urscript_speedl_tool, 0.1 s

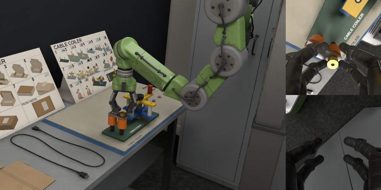R 553 577 1801, -1 100 -1, -29 0 96, 36, tips 18 -26 147, 18 26 147, -18 26 147, -18 -26 147. L -39 613 1208, 0 100 0, 100 0 -3, 16, tips 18 17 146, 18 -16 145, -18 -18 146, -18 17 146. Base. Camera 737, 3 41 91, 100 -7 0

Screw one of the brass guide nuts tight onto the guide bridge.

speedl(in_tool([0.000, 0.000, 0.000, 0.00, 0.00, 0.00]), a=5) # right
rq_move(182) # right
set_thumb([0.000, 0.000, 0.000]) # right
set_index([0.000, 0.000, 0.000]) # right
set_middle([0.000, 0.000, 0.000]) # right
set_ring([0.000, 0.000, 0.000]) # right
speedl(in_tool([0.000, 0.000, 0.000, 0.00, 0.00, 0.00]), a=5) # left
rq_move(255) # left
set_thumb([0.000, -0.010, -0.006]) # left
set_index([0.000, 0.019, -0.012]) # left
set_middle([0.000, 0.021, -0.012]) # left
set_ring([0.000, -0.020, -0.009]) # left
set_base([0.000, 0.000, 0.00])
